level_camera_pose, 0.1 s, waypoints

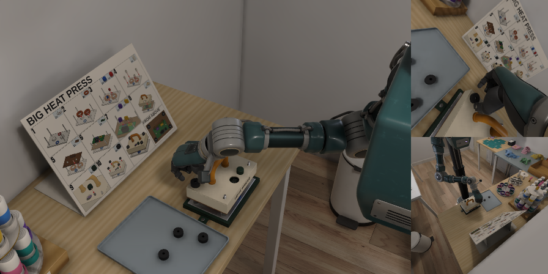R -47 927 879, 6 99 16, -93 -1 37, 24, tips 5 18 124, 15 70 125, 6 43 74, -10 40 66, -22 39 59. Base. Camera 1024, -1 66 75, 100 1 0
R488732470506599516407499537024t500500500i500500500m500500500r500500500l500500500 B500500500

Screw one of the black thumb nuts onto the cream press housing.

R488731467505599515408499538016t510507500m500500498
